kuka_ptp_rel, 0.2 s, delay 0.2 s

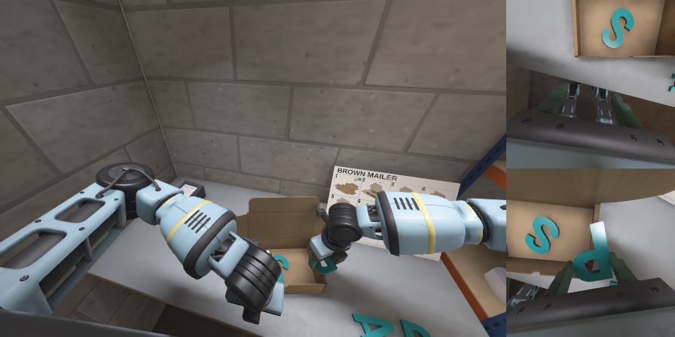R joints 98 39 -118 112 77 -63 51, 388 -176 108, 5 2 -100, 45 -89 1, 64. L joints 90 14 -105 129 67 -84 113, 240 19 153, 12 -2 -99, -10 -100 1, 78. Torso joints 519. Base. Camera 96 10 660, 81 9 -58, 11 -99 0

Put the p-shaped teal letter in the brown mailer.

R: PTP_REL {A1 -1.20, A2 -7.13, A3 2.27, A4 -4.29, A5 2.27, A6 -1.47, A7 -3.81}
R: GRIP(58.7)
L: PTP_REL {A1 -0.03, A2 -0.07, A3 -0.02, A4 -0.01, A5 -0.01, A6 -0.02, A7 0.06}
